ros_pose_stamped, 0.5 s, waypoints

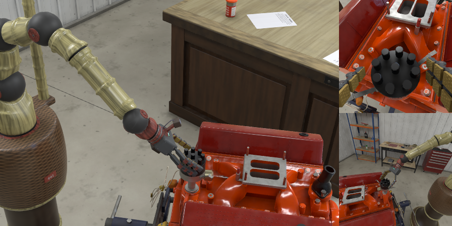R 748 225 312, 44 55 -71, 78 -63 0, 116. Camera 1507 -851 1482, -50 63 -59, 78 63 1
pose: {position: {x: 0.7477, y: 0.2253, z: 0.3117}, orientation: {x: -0.834, y: -0.400, z: -0.344, w: 0.163}}
gripper: {position: 0.1164}

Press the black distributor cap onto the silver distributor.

pose: {position: {x: 0.7257, y: 0.1981, z: 0.4018}, orientation: {x: -0.835, y: -0.398, z: -0.342, w: 0.166}}
gripper: {position: 0.1163}
